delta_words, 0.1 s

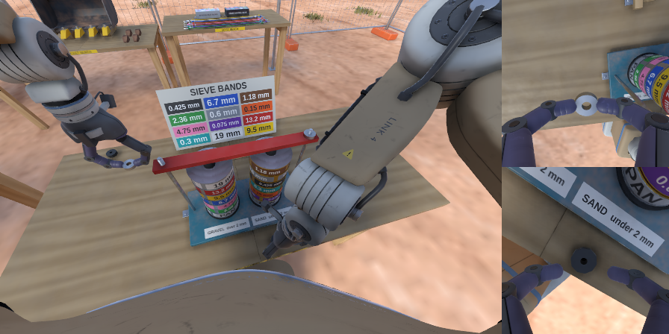R 81 500 122, -9 99 10, 70 -1 71, 50, tips 0 -34 132, 0 33 132. L -286 319 238, -1 100 -1, 99 1 14, 21, tips 0 21 130, 0 -17 130. Base. Camera 547, 0 80 60, 100 0 0

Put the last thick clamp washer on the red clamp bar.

R up 1 away 1 tipaway 0 open 1t500500500i500501500 L right 34 up 39 away 3 cw 1 close 15t500497498i500505498
